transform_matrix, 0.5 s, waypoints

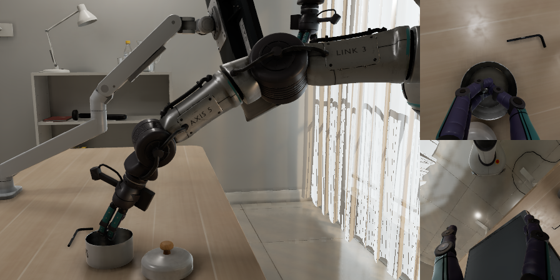R 326 2 1076, 0 0 -100, 0 100 0, 83, tips 0 -50 96, 8 49 97, -8 49 97. L 454 453 796, 41 23 -88, 47 -88 0, 0, tips 0 1 95, 8 -2 96, -8 -1 97. Camera -63 829 1055, 62 -77 -17, -78 -63 -1
right matrix: -1.000 -0.001 0.001 0.326 -0.001 1.000 0.000 0.002 -0.001 0.000 -1.000 1.076; gripper: 0.083; thumb: 0.000 -0.050 0.096; index: 0.008 0.049 0.097; middle: -0.008 0.049 0.097
left matrix: 0.778 0.472 0.415 0.454 0.415 -0.882 0.225 0.453 0.472 -0.003 -0.882 0.796; gripper: 0.000; thumb: 0.000 0.001 0.095; index: 0.008 -0.002 0.096; middle: -0.008 -0.001 0.097

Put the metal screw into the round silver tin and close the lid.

right matrix: -1.000 -0.001 0.001 0.326 -0.001 1.000 0.000 0.001 -0.001 0.000 -1.000 1.077
left matrix: 0.778 0.472 0.415 0.453 0.415 -0.882 0.225 0.452 0.472 -0.003 -0.881 0.783; gripper: 0.010; thumb: 0.000 0.011 0.096; index: 0.008 -0.010 0.097; middle: -0.008 -0.010 0.097
